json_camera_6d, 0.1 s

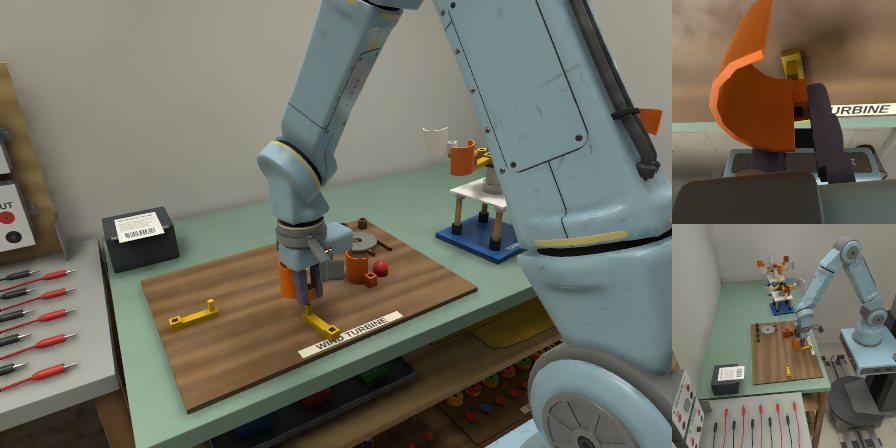R -44 101 634, 2 91 41, 77 -28 58, 15. Base. Camera 417, -3 -91 -42
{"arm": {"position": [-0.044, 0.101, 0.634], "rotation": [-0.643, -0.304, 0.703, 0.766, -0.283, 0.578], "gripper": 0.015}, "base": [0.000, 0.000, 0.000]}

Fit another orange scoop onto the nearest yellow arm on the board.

{"arm": {"position": [-0.044, 0.102, 0.635], "rotation": [-0.642, -0.304, 0.704, 0.766, -0.283, 0.577], "gripper": 0.008}, "base": [0.000, 0.000, 0.000]}
